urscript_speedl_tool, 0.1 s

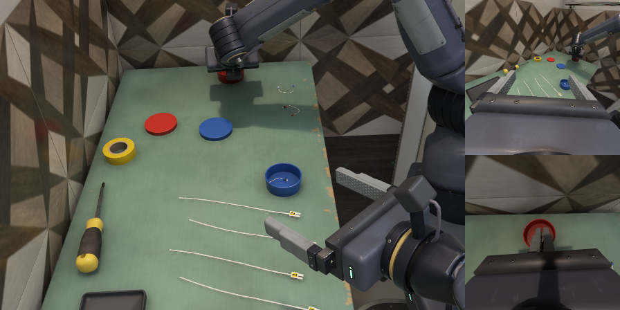R -46 620 1018, -3 71 70, 100 0 5, 4. L 61 441 414, -63 18 75, 77 1 64, 110. Camera 1493, -5 66 75, 100 8 0

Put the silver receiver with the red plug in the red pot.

speedl(in_tool([0.000, 0.000, 0.000, 0.01, -0.04, 0.00]), a=5) # right
rq_move(235) # right
speedl(in_tool([0.000, 0.000, 0.000, 0.00, 0.00, 0.00]), a=5) # left
rq_move(0) # left
